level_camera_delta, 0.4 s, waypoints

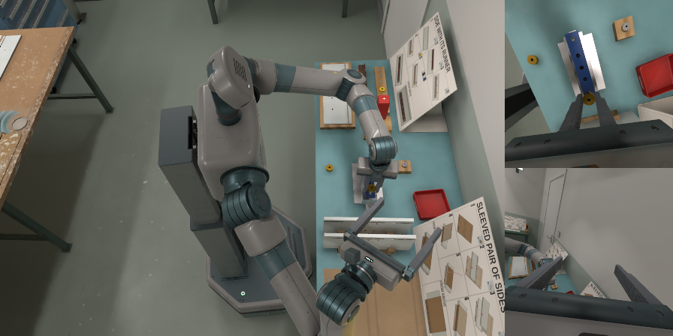R 246 884 370, 68 12 72, 73 -18 -66, 128. L 274 1345 690, 0 100 0, 98 0 -21, 29. Base. Camera 2300, -10 85 51, 99 12 0

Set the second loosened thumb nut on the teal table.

R500500500500500500500 L476500502500553499472 B500500500
